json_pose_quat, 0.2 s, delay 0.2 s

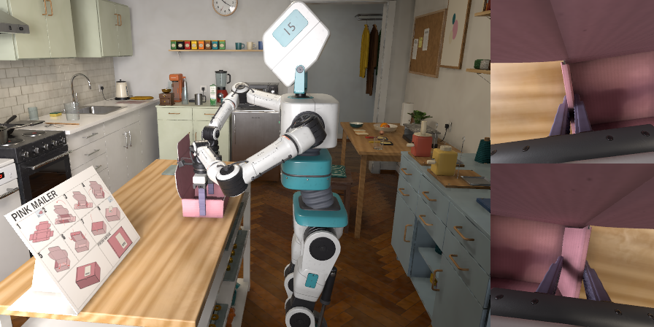R 443 -111 36, 0 0 -100, 0 -100 0, 40. L 442 114 25, 0 0 -100, 1 -100 0, 9. Base. Camera 163 1542 640, 8 -96 -28, -100 -8 0
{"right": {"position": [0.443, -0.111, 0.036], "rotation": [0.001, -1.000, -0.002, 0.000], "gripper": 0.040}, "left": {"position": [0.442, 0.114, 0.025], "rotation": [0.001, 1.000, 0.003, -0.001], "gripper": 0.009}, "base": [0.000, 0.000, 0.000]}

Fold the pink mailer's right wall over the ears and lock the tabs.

{"right": {"position": [0.443, -0.118, 0.035], "rotation": [0.002, -1.000, -0.001, 0.000], "gripper": 0.000}, "left": {"position": [0.442, 0.115, 0.024], "rotation": [0.000, 1.000, 0.003, -0.001], "gripper": 0.004}}
